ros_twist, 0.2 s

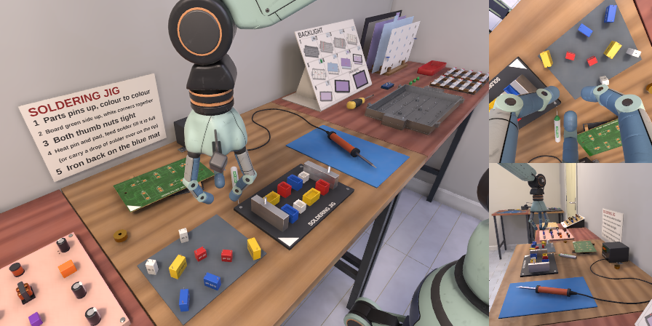R 362 234 964, 0 -1 -100, 95 32 0, 31, tips 0 -24 147, 20 12 147, -20 12 147. Base. Camera 81 491 1269, 55 -62 -56, -76 -65 -2

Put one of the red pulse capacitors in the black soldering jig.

twist: {linear: {x: 0.010, y: 0.069, z: -0.010}, angular: {x: 0.00, y: 0.02, z: -0.19}}
gripper: {position: 0.031}
thumb: {thumb_x: 0.000, thumb_y: 0.000, thumb_z: 0.000}
index: {index_x: 0.000, index_y: 0.000, index_z: 0.000}
middle: {middle_x: 0.000, middle_y: 0.000, middle_z: 0.000}
cmd_vel: {linear: {x: 0.000, y: 0.000}, angular: {z: 0.00}}
